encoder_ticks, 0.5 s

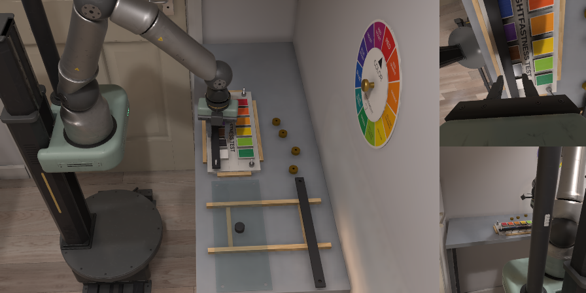R joints 41 19 35 123 -17 42 -78, 438 -75 69, 0 0 -100, 99 -12 0, 40. Torso joints 456. Base. Camera 406 -1027 1103, 3 66 -75, 100 -4 0
2517,2266,2447,3450,1858,2528,1158,40,456,0,0,2048

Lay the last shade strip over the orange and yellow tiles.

2426,2360,2265,3242,1918,2608,1647,40,456,0,0,2048
